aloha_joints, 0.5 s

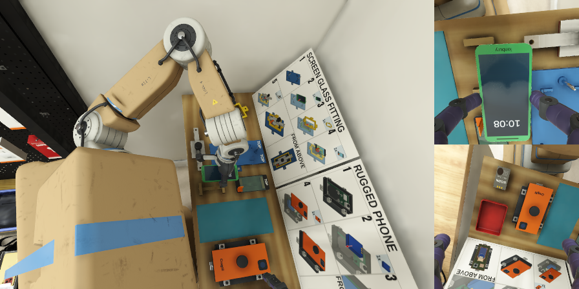R joints 168 21 -117 105 -84 67 70, 275 -211 303, 0 0 -100, 0 100 0, 126, tips 0 -74 146, 0 74 147. L joints 126 20 -110 121 -67 23 85, 326 158 68, 0 0 -100, 27 96 0, 53, tips 0 34 146, 0 -36 147. Torso joints 418. Base. Camera 139 -49 792, 26 38 -89, 93 -36 12
[2.205, 0.344, -1.922, 2.103, -1.164, 0.401, 1.476, 0.42, 0.000, 0.034, 0.146, 0.000, -0.036, 0.147, 2.931, 0.372, -2.037, 1.833, -1.461, 1.173, 1.219, 1.00, 0.000, -0.074, 0.146, 0.000, 0.074, 0.147, 0.418, 0.000, 0.000, 0.000]

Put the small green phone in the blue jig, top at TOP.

[2.181, 0.393, -2.127, 1.709, -1.178, 0.464, 1.026, 0.30, 0.000, 0.023, 0.144, 0.000, -0.018, 0.143, 2.932, 0.373, -2.036, 1.835, -1.461, 1.173, 1.221, 1.00, 0.000, -0.074, 0.146, 0.000, 0.074, 0.147, 0.418, 0.000, 0.000, 0.000]
